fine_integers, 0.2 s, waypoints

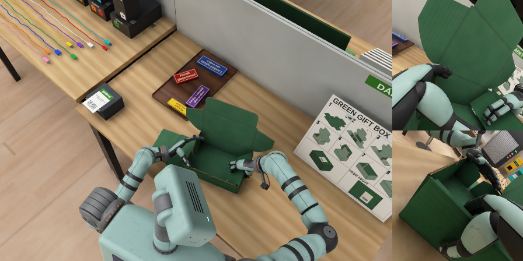R 495 -49 34, -1 11 -99, -6 99 11, 45, tips 13 12 105, 18 69 105, 4 71 105. L 472 126 86, 8 -99 -12, -99 -7 -7, 81, tips 20 25 95, 18 -103 95, 6 -105 95. Base. Camera -116 -202 1356, 45 26 -85, 48 -88 -1
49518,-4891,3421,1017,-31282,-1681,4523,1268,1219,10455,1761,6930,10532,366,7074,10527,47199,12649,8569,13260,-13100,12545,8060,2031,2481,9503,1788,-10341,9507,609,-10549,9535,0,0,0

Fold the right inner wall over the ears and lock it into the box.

49615,-5639,2188,1030,-31386,-833,1299,1414,3051,10145,1763,5675,10364,369,6098,10395,47270,12634,8185,13198,-13075,12579,8060,1286,2495,9489,1780,-10360,9496,316,-10464,9584,2,-49,-1
